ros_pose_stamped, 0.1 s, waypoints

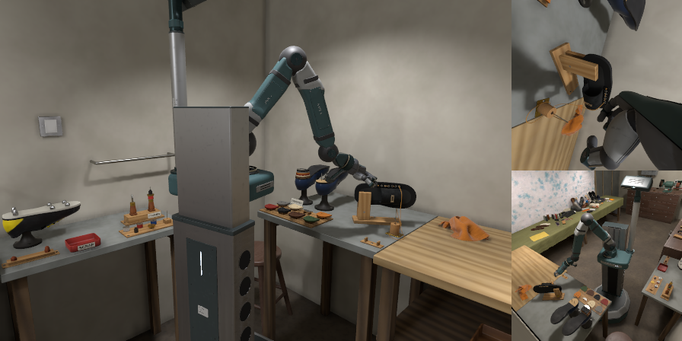R 402 -401 194, 1 -86 -52, 99 8 -12, 18, tips 17 24 106, 17 70 107, 6 43 74. Base. Camera -869 -701 495, 81 55 -19, 56 -83 0
pose: {position: {x: 0.4017, y: -0.4006, z: 0.1936}, orientation: {x: 0.568, y: 0.660, z: -0.369, w: 0.325}}
gripper: {position: 0.0181}
thumb: {thumb_x: 0.0171, thumb_y: 0.0236, thumb_z: 0.1063}
index: {index_x: 0.0171, index_y: 0.0702, index_z: 0.1075}
middle: {middle_x: 0.0065, middle_y: 0.0433, middle_z: 0.0741}
base: {forward: 0.0000, left: 0.0000, turn_left: 0.000}

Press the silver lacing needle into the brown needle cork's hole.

pose: {position: {x: 0.3933, y: -0.3918, z: 0.2167}, orientation: {x: 0.583, y: 0.675, z: -0.352, w: 0.283}}
gripper: {position: 0.0183}
thumb: {thumb_x: 0.0170, thumb_y: 0.0234, thumb_z: 0.1063}
index: {index_x: 0.0171, index_y: 0.0703, index_z: 0.1074}
middle: {middle_x: 0.0065, middle_y: 0.0433, middle_z: 0.0743}
base: {forward: 0.0002, left: 0.0000, turn_left: 0.000}
